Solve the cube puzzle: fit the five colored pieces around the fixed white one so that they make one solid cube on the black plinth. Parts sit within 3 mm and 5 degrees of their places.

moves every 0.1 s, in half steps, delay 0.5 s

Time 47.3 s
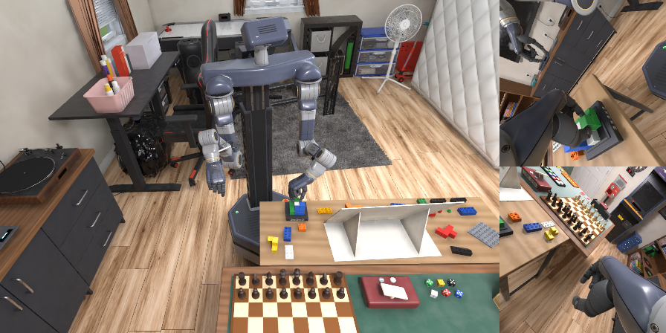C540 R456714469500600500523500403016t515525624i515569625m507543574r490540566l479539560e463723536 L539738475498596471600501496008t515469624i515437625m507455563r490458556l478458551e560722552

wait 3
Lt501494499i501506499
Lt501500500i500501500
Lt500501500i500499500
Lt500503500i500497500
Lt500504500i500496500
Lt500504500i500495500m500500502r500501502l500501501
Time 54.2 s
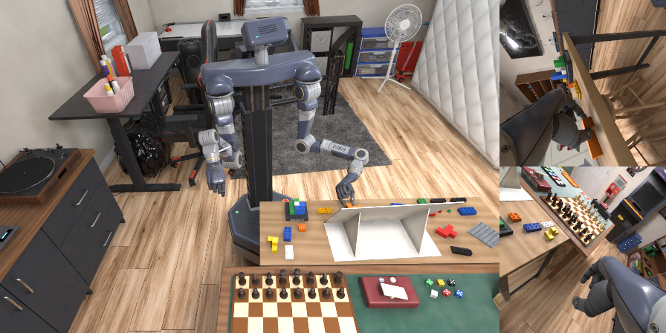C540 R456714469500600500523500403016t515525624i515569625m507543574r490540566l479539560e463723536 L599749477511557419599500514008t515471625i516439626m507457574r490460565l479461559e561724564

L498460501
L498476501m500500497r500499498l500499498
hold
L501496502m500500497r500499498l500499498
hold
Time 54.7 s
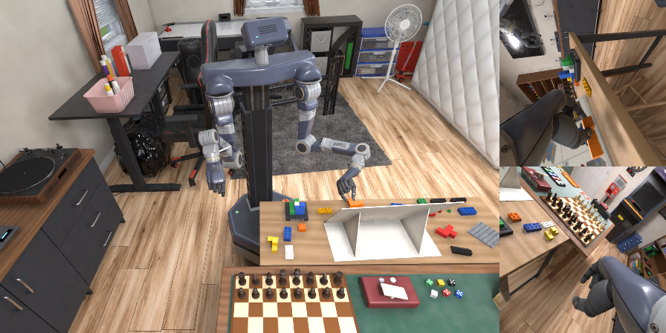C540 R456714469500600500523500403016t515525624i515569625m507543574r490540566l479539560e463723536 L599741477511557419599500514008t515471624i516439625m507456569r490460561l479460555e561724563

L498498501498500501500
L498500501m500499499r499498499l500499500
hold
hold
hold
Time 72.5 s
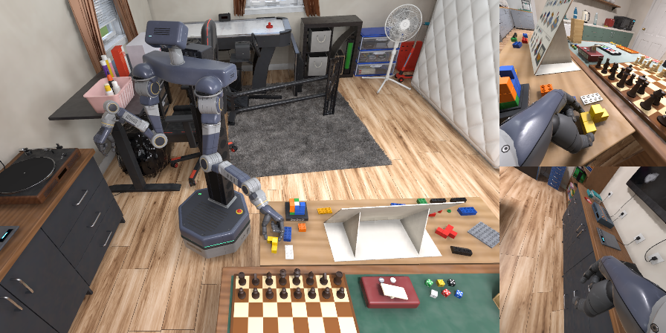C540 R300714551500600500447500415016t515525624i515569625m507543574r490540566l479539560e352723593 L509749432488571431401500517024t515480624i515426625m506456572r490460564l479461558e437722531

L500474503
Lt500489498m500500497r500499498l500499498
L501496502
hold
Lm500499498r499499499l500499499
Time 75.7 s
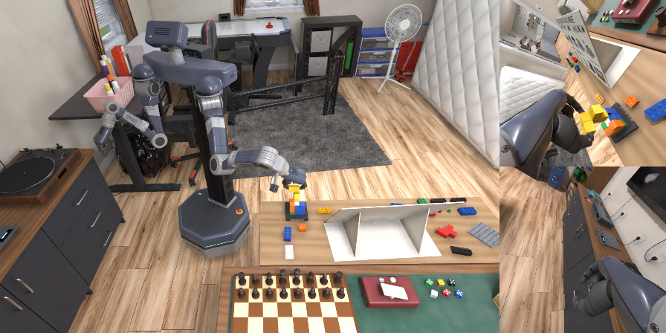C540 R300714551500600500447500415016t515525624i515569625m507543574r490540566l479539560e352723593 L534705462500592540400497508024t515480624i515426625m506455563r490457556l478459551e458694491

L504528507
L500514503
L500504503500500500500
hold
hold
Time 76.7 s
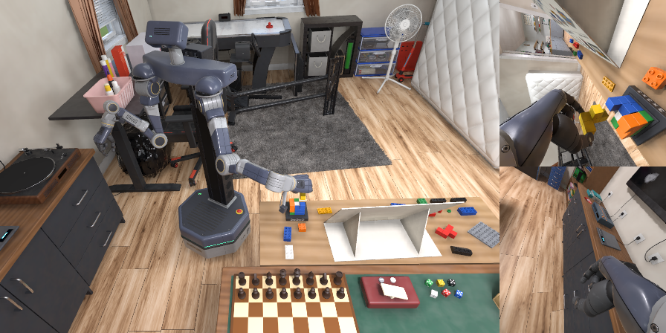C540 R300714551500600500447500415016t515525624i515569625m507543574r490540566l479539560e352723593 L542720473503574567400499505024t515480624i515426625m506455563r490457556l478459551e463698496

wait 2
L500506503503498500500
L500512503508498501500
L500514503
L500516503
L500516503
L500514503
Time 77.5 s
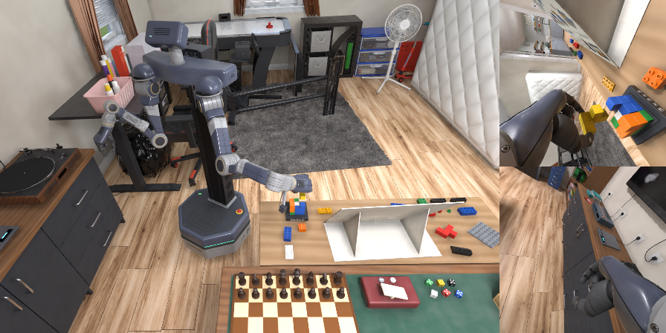C540 R300714551500600500447500415016t515525624i515569625m507543574r490540566l479539560e352723593 L541719473503574567400499505024t515480624i515426625m506455563r490457556l478459551e463698496

L500514503
L500514503
L500514503
L498516501
L497520500
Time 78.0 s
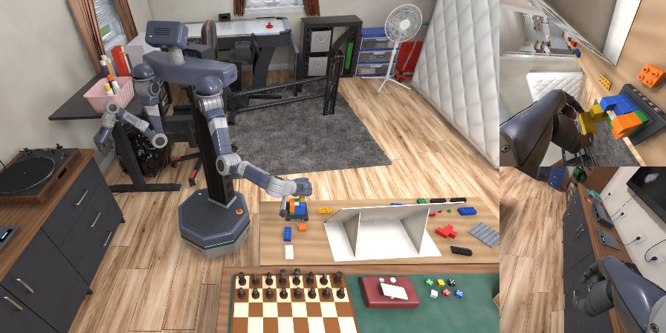C540 R300714551500600500447500415016t515525624i515569625m507543574r490540566l479539560e352723593 L542724473502571570400498504024t515480624i515426625m506455563r490457556l478459551e464698496

L495522497
L496512498
hold
L498498504
hold
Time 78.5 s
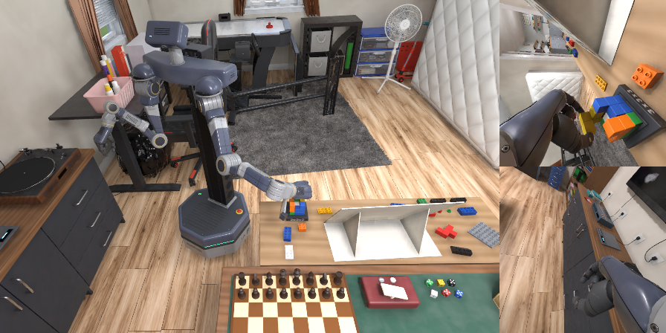C540 R300714551500600500447500415016t515525624i515569625m507543574r490540566l479539560e352723593 L542728473502572570400498504024t515480624i515426625m506455563r490457556l478459551e464699497

L498498501
hold
hold
hold
hold
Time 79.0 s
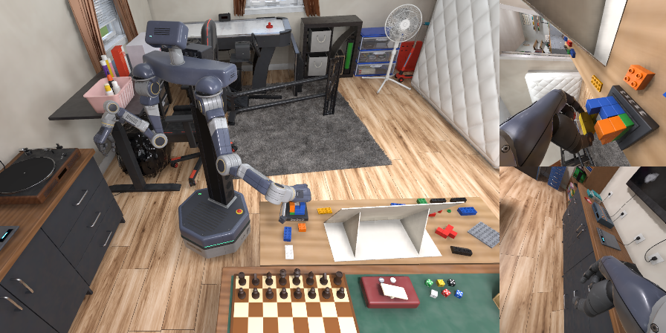C540 R300714551500600500447500415016t515525624i515569625m507543574r490540566l479539560e352723593 L541732472502572570400499504024t515480624i515426625m506455563r490457556l478459551e463700498

L500498503497500500500
L500502503
L500508503
L501506504
L501502504
L501502504
hold
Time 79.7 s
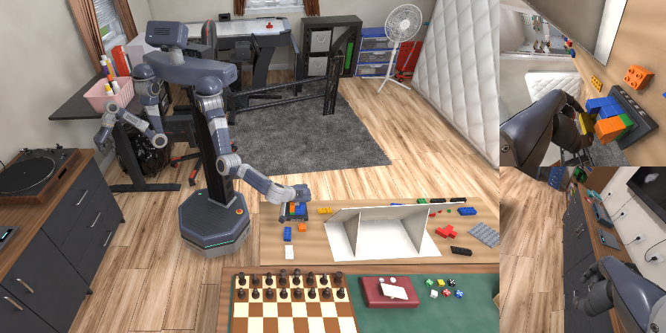C540 R300714551500600500447500415016t515525624i515569625m507543574r490540566l479539560e352723593 L541732472502572570400499504024t515480624i515426625m506455563r490457556l478459551e463700498

hold
hold
hold
hold
hold
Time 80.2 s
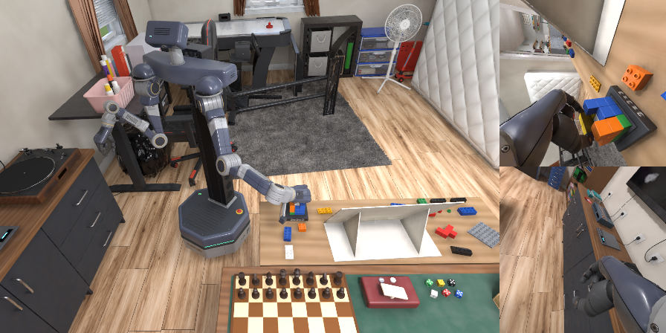C540 R300714551500600500447500415016t515525624i515569625m507543574r490540566l479539560e352723593 L541733473502572569400499504024t515480624i515426625m506455563r490457556l478459551e463700498

Lt501495499i501506499
Lt499500500i500501500
Lt500501500i500498500
Lt500502500i500497500
Lt500503500i500496500
Lt500503500
Lt500503500m500500501r500501501l500500501
Li500499500m500501505r500502504l500500503
Li500499500m500502507l500501503
Lm500502508r500501506l501502505
L500494503m500500506l500501503
L500484503r500500504l500500503
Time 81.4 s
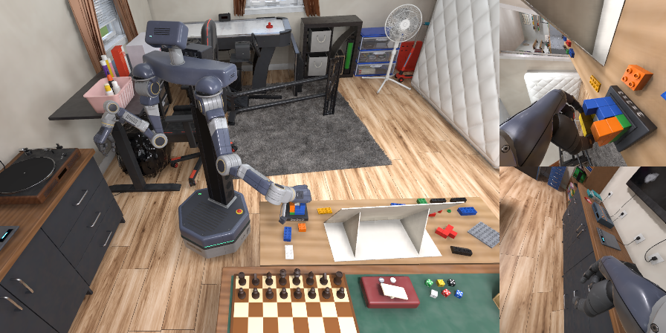C540 R300714551500600500447500415016t515525624i515569625m507543574r490540566l479539560e352723593 L541733473502572569400499504031t514484624i515422625m506455563r490457556l478458551e463700498

L498472501m500499502r500500502l500500502
L498464501i500499500r500500502
L500464503
L500472503r500501501l501500501
L500482503r500501501
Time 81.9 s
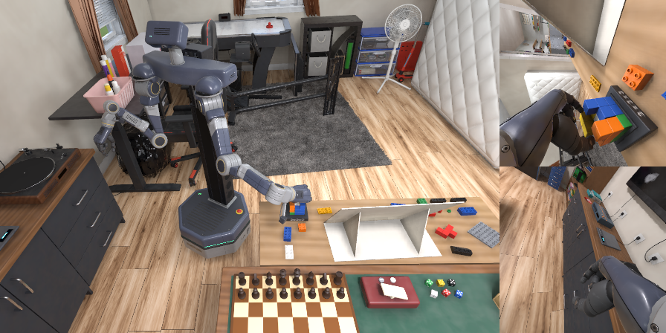C540 R300714551500600500447500415016t515525624i515569625m507543574r490540566l479539560e352723593 L541733473502572569400499504032t514486624i515421625m506457572r490459563l478460556e463700498

hold
Ll500501501
hold
hold
L496496501498506501500t501509500i500492500
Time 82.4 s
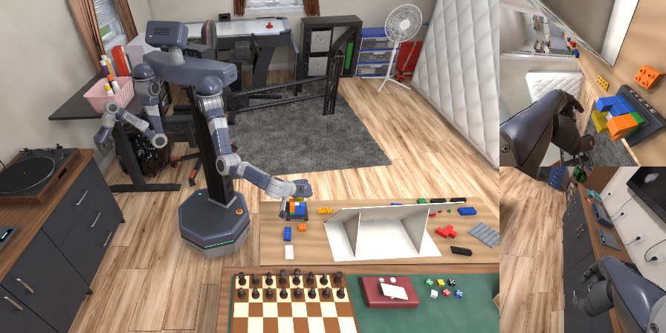C540 R300714551500600500447500415016t515525624i515569625m507543574r490540566l479539560e352723593 L541725473502572569400499504033t514486624i515420625m506456574r490459565l478460558e463699497

L493496501498510504500t501513500i500487500
L490494500498516504500
L487494497497522505500t500506500i500495500
L483494496496528508500
L482492497498532510500e472520516
L483490496498534510500
L483490496496534508500
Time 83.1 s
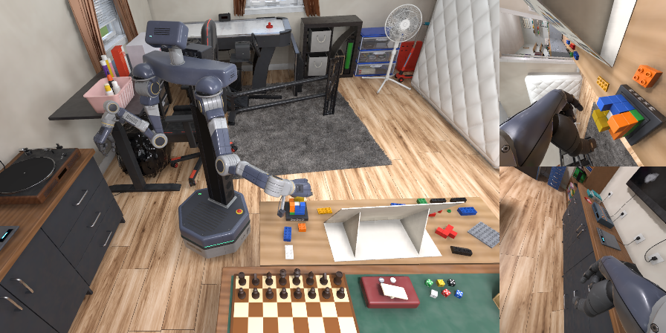C540 R300714551500600500447500415016t515525624i515569625m507543574r490540566l479539560e352723593 L541724472504573569400497508044t515493624i515412625m506456574r490460566l479461560e462700497

L482492497496532508500
L482492497496532511500
L482492497496532511500
L483492496498532510500
L483492496498532510500
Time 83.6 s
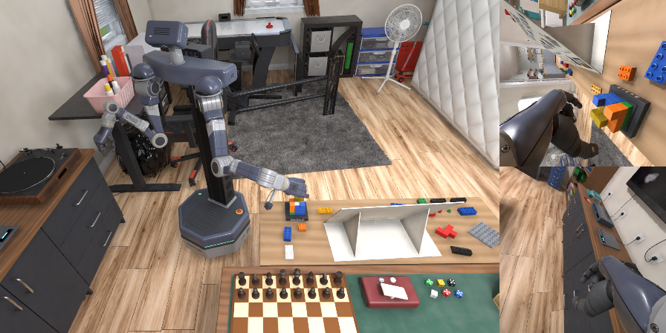C540 R300714551500600500447500415016t515525624i515569625m507543574r490540566l479539560e352723594 L537723471515575565406491532053t515499624i515407625m506456574r490460566l479461560e456706502

L482492497496534511500
L483492498495534509500
L483492498495532509500
L485492497498532510500
L485492497498532510500
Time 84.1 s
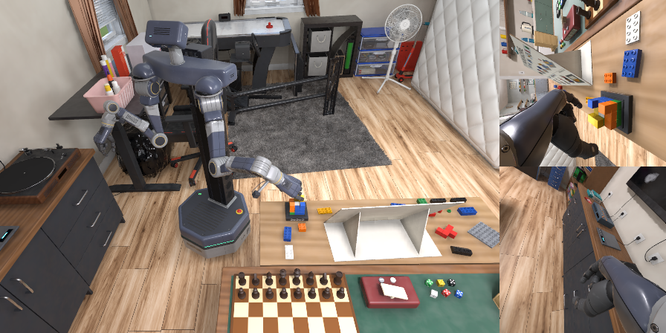C540 R300714551500600500447500415016t515525624i515569625m507543574r490540566l479539560e352723594 L533721468528579555423484562053t515499624i515407625m506456574r490460566l479461560e452710507

L485492497496532511500
L483492498496532511500
L486494499496528508500
L490494500498522507500
L493496501499516506500
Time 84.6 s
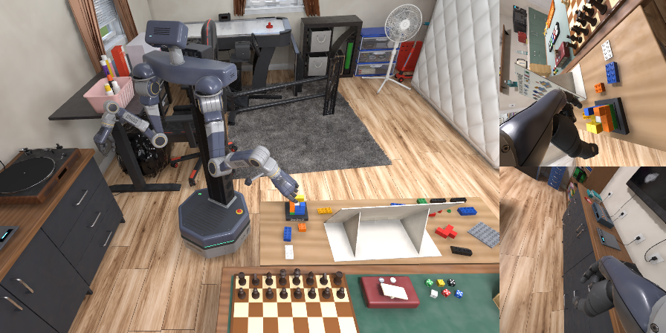C540 R300714551500600500447500415016t515525624i515569625m507543574r490540566l479539560e352723594 L528719466536583542449480584053t515499624i515407625m506456574r490460566l479461560e451712510

L494496499498510504500
hold
hold
L500498503500500500500
hold
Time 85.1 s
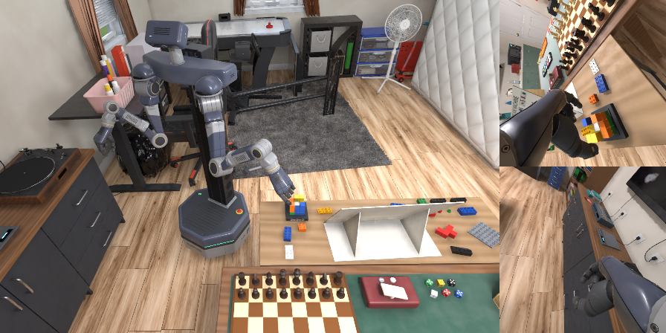C540 R300714551500600500447500415016t515525624i515569625m507543574r490540566l479539560e352723594 L525718465539587529475479595053t515499624i515407625m506456574r490460566l479461560e452712510

hold
B499503501
B496509502
B493516503
B491522505
B488528507
B486533508
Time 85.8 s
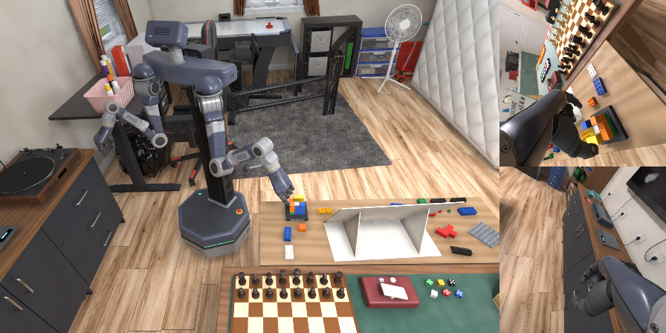C540 R300714551500600500447500415016t515525624i515569625m507543574r490540566l479539560e352723594 L524718464539588527480479596053t515499624i515407625m506456574r490460566l479461560e453712510

B484538509
B481543511
B479548512
B478552512
B476556513
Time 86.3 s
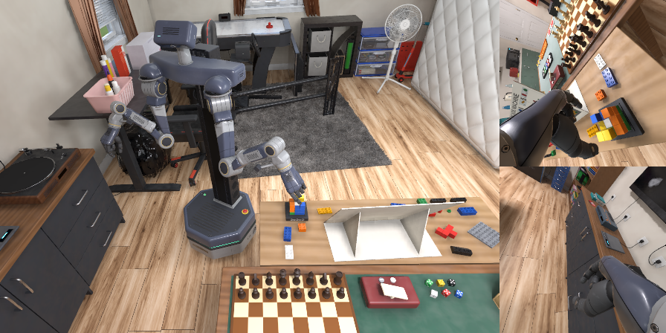C540 R313714548500600500449500414016t515525624i515569625m507543574r490540566l479539560e363723591 L538718465538588528478480595053t515499624i515407625m506456574r490460566l479461560e464712509

B474559514
B473562515
B473563515
B472564515
B472565516
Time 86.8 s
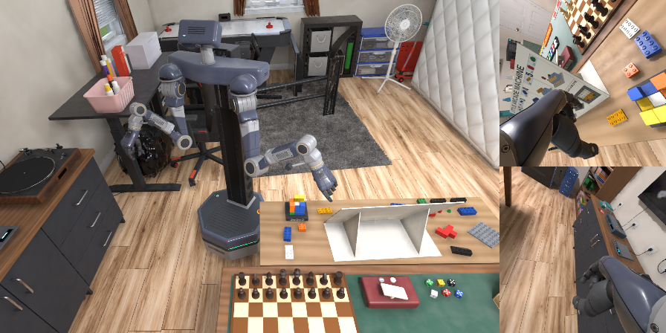C540 R343714539500600500453500412016t515525624i515569625m507543574r490540566l479539560e389723585 L572718467537588529474480594053t515499624i515407625m506456574r490460566l479461560e494712508

B471566516
B472565516
B472564515
B473562515
B474560514
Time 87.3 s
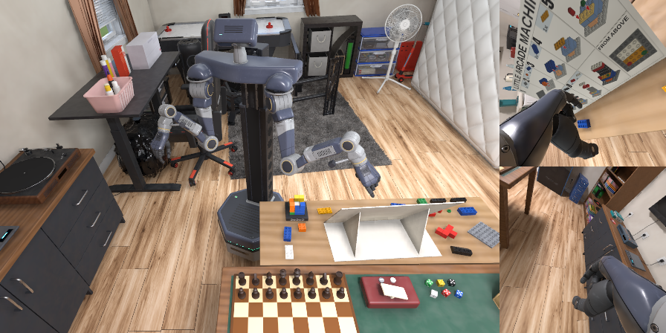C540 R384714531500600501458500409016t515525624i515569625m507543574r490540566l479539560e427723579 L617718471535588531469479593053t515499624i515407625m506456574r490460566l479461560e536712508

B476557514
B477553513
B478549512
B480545511
B483541510
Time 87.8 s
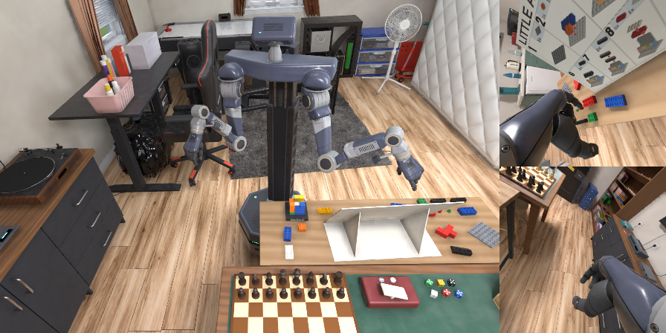C540 R427714524500600500463500407016t515525624i515569625m507543574r490540566l479539560e466723575 L662718478533588533463479591053t515499624i515407625m506456574r490460566l479461560e580712510

B485535508
B488529507
B490524506
L497496503 B493518504
B495511502
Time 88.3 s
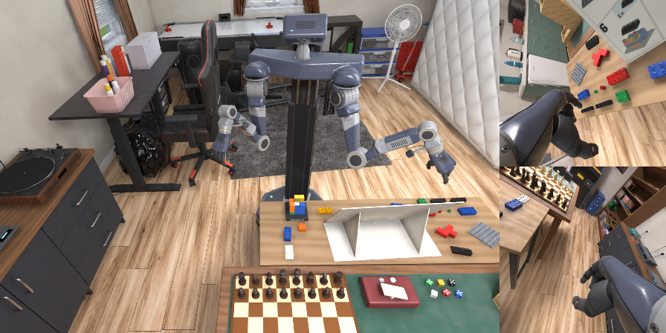C540 R457714521500600500467500406016t515525624i515569625m507543574r490540566l479539560e498723574 L694718486532588535459479589053t515499624i515407625m506456574r490460566l479461560e615712514

B498505501
hold
hold
hold
hold
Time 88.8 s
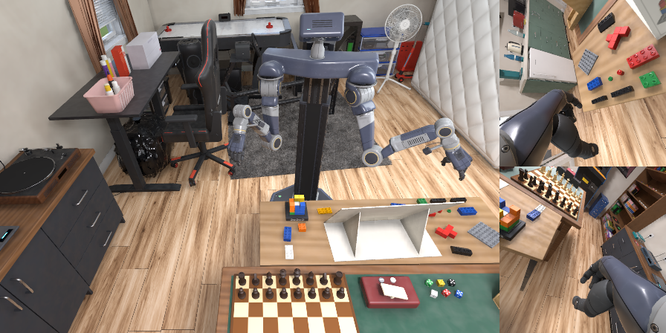C540 R476713520500600500470500405016t515525624i515569625m507543574r490540566l479539560e515723573 L714718490531588536457479588053t515499624i515407625m506456574r490460566l479461560e633712517

L499502496498504501500
L491504486498510501500
L485506476497518503500
L483510467497524505500
L480512460497530505500
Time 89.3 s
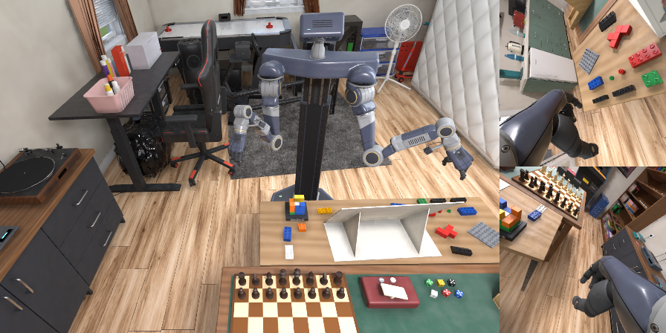C540 R476714519500600500470500405016t515525624i515569625m507543574r490540566l479539560e517723573 L715718490531588536457479588053t515499624i515407625m506456574r490460566l479461560e635712517

L479514455495532507500
L477516454495534507500
L477514454495534507500
L477514454494534505500
L479514453492534506500
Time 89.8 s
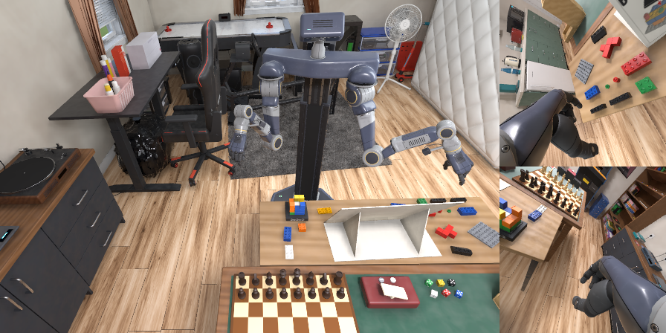C540 R477714519500600500470500405016t515525624i515569625m507543574r490540566l479539560e517723573 L712720484533590529472480594053t515499624i515407625m506456574r490460566l479461560e634712517

L479514453494534508500
L477514454495534507500
L477516454495534507500
L479514453495534507500
L479514453494532505500
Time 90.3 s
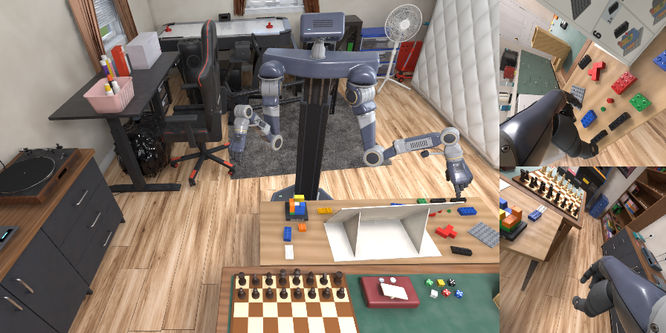C540 R477714519500600500470500405016t515525624i515569625m507543574r490540566l479539560e517723573 L706725470535593514504484599053t515499624i515407625m506456574r490460566l479461560e635712516

L479514453492532506500
L479516453494534508500
L480514454495534507500
L480514454495534507500
L480514454495532507500
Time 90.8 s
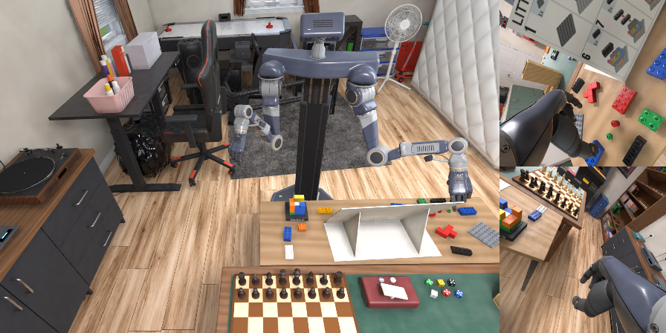C540 R477714519500600500470500405016t515525624i515569625m507543574r490540566l479539560e517723573 L700730455531595499537489592053t515499624i515407625m506456574r490460566l479461560e637709513

L481516461494528505500
L485518469495524504500
L490520482497514503500
L495520494498506501500
L497512500
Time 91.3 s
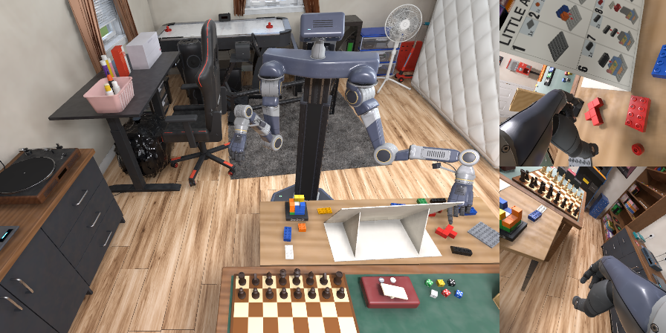C540 R477714519500600500470500405016t515525624i515569625m507543574r490540566l479539560e517723573 L695734442523597487562496578053t515499624i515407625m506456574r490460566l479461560e643703508

L498502501
hold
hold
hold
L498508501499500498500
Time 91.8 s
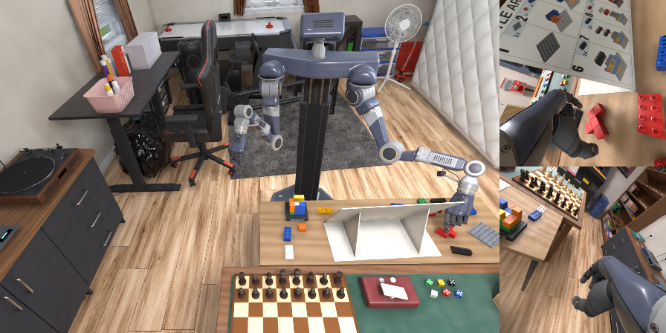C540 R477714519500600500470500405016t515525624i515569625m507543574r490540566l479539560e517723573 L691740434516597481576500565053t515499624i515407625m506456574r490460566l479461560e647698505

L497520500
L496528501
L497530503
L500526503
L500518503
L498508501
hold
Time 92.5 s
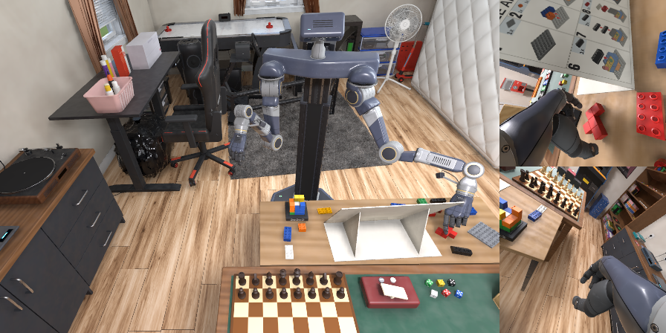C540 R477714520500600500470500405016t515525624i515569625m507543574r490540566l479539560e517723573 L691743434517597481576500565053t515499624i515407625m506456574r490460566l479461560e646699506

hold
hold
hold
Lt500494500i500506500
hold
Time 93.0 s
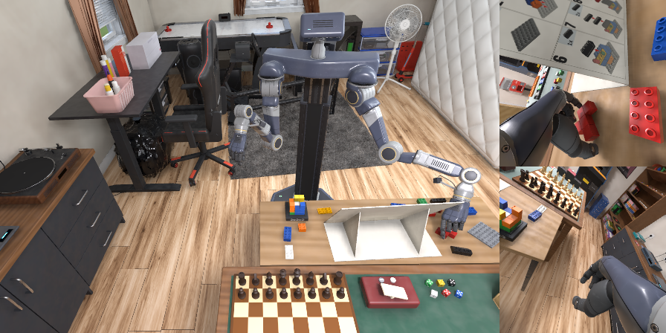C540 R477714519500600500470500405016t515525624i515569625m507543574r490540566l479539560e517723573 L691749434517597481576500565053t515499624i515407625m506456574r490460566l479461560e646699507

Lt500494500i500506500
Lt500495500i500506500
Lt500495500i500506500
Lt500498500i500502500
Lt501493500i501506500m500500499r500499499l500500499
Lt501489500i501510500m500500497r500500497l501500497
L500488503t501487500i501512500
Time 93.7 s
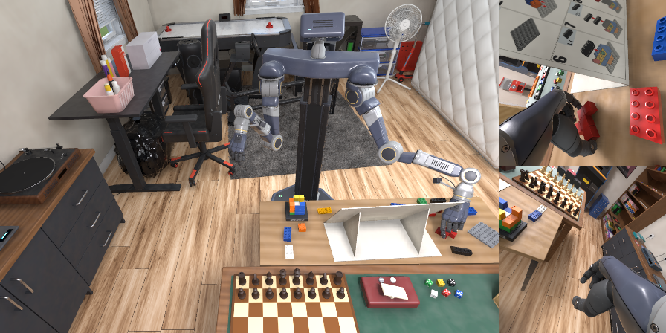C540 R477714519500600500470500405016t515525624i515569625m507543574r490540566l479539560e517723573 L691749434517597481576500565043t515493624i515414625m506456574r490460566l479461560e646699507

L500474503i501513500m500500497r500500497l501499497
L498460501i501513499m500500497r500500497l501499497
L498446501t500488499m500500497r500500497
L498444501m500500497r500500497l500500498
L500456503
L500474503m500500497r500499497l500500498
hold
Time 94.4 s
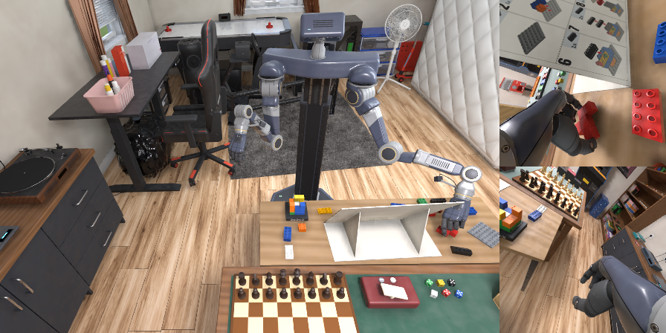C540 R477714519500600500470500405016t515525624i515569625m507543574r490540566l479539560e517723573 L691747434517597481576500565040t515491624i515416626m506456571r490460563l479461557e646699506

Lm500500497l500499498
hold
Lm500499498r499499499l500499499
hold
hold
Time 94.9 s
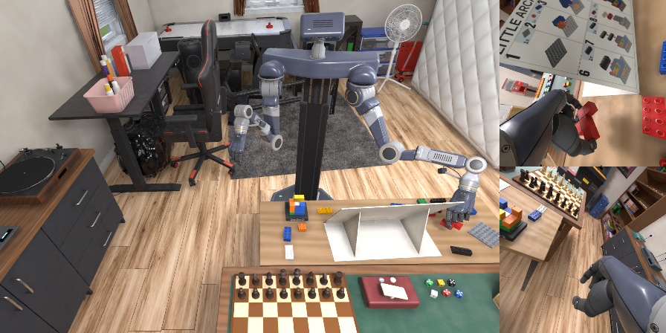C540 R477714520500600500470500405016t515525624i515569625m507543574r490540566l479539560e517723573 L691735434517597480576500565041t515492624i515416625m506456566r490459558l479460553e647698505

L503488516498504501500r500498499l500499500
L504478533498508501500
L496468552500514500500e495508507
L481462568500522500500
L453464572500526500500
L430472569500528500500
L421484555501526502500
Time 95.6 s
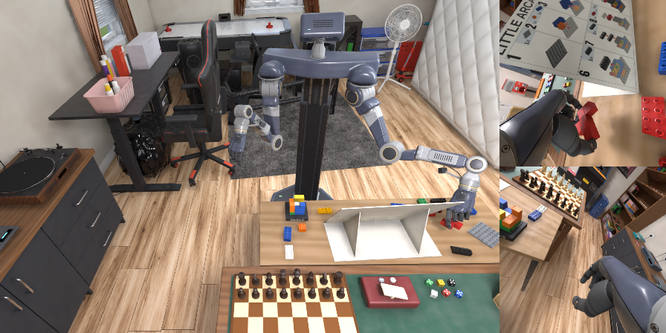C540 R477714519500600500470500405016t515525624i515569625m507543574r490540566l479539560e517723573 L691735435517597480576500564041t515492624i515416625m506455562r490458556l478459551e647697505

L424492542501520502500e488542551
L417496538501520502500e509546580
L405500539501522502500e509542583
L395500540501524502500e499536574
L391500541501524504500e491528562
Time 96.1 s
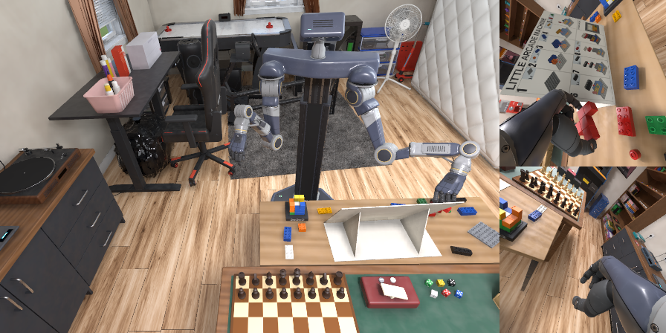C540 R477714520500600500470500405016t515525624i515569625m507543574r490540566l479539560e517723573 L683726452513596476588500548041t515492624i515416625m506455562r490457556l478458551e642704510

L393500539501522504500e484522552
L394498538500522503500e479520543
L394498535500522503500e477518538
L393498534501518502500e471514531
L393496531501514502500e466512525
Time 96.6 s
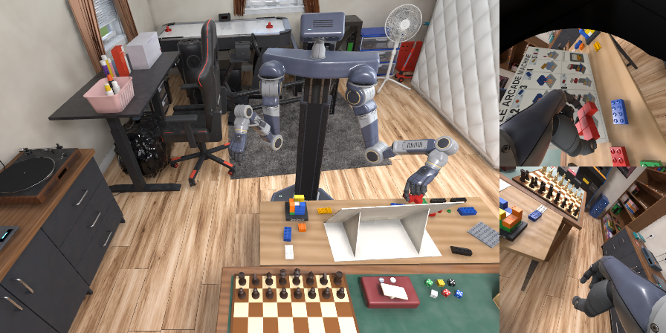C540 R477714520500600500470500405016t515525624i515569625m507543574r490540566l479539560e517723573 L659725462509596475596499529041t515492624i515416625m506455562r490457556l478458551e641715528

L392494527500514503500
L393494524500512503500t501487499
L391494522501508502500
L392494520500506500500
L393492515498506501500
